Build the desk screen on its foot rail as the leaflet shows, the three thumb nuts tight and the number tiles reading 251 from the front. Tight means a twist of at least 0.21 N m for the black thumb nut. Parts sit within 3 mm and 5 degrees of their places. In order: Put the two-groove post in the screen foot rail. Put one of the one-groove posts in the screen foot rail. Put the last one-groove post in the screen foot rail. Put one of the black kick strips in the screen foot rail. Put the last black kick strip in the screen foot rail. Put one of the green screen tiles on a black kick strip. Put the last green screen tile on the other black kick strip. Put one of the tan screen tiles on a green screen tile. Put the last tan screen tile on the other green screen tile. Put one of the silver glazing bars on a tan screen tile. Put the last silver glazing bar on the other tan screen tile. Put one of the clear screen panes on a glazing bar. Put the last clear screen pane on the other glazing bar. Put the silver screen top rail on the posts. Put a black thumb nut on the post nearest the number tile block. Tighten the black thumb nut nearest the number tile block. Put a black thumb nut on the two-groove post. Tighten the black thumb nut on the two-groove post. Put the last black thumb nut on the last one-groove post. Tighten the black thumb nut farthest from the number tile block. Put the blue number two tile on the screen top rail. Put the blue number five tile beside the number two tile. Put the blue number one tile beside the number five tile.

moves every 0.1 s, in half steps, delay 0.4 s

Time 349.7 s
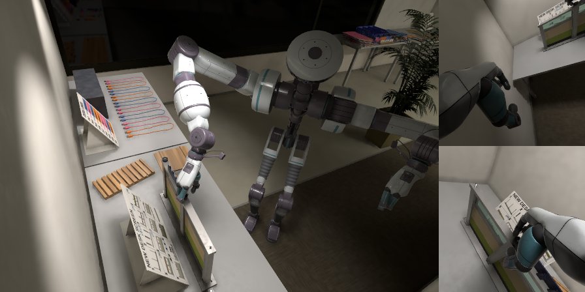C539 R482715434499600499446499416020t525532633i526589636m509554593e466610556 L672688411499600500567501574027t524475633i525410635m509446593e780664494

R463500459i500496500
R485500450i500499500e508500458
R517502467i500501500
R532500484i500502500
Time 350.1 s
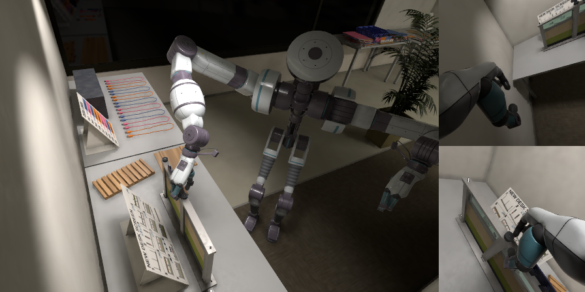C539 R475715437500600500446499416018t525531633i525585635m509554593e464612561 L672688411499600500567501574027t524475633i525410635m509446593e780664493

R537500485
R536500472t508500500
R534502466t509501499
R537502495t508503498
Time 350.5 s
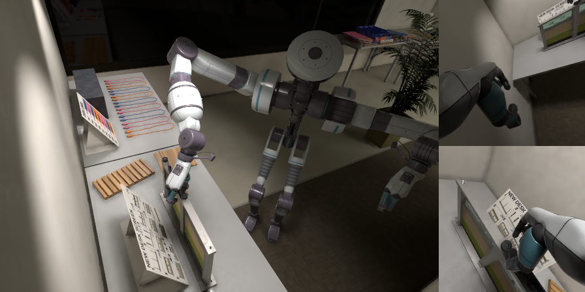C539 R475715431500600500446500416018t518531633i525584635m509554593e465611555 L671688411499600500567501574027t524475633i525410635m509446593e780664493

R536506535
R511500547t499501500
R482496534t497500500
R468496518
